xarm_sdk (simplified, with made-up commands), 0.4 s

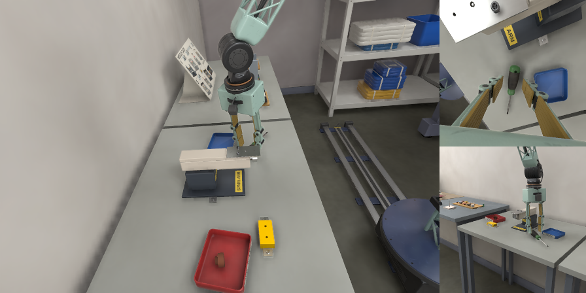R 873 -17 54, -7 -13 -99, 87 -50 0, 59. Camera 882 706 570, 11 -80 -58, -99 -6 -11
arm.set_servo_cartesian([873.4, -17.0, 53.8, 179.9, 8.8, 60.2])
arm.set_gripper_position(283)

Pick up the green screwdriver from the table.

arm.set_servo_cartesian([875.0, -16.6, 27.2, 179.8, 8.2, 59.8])
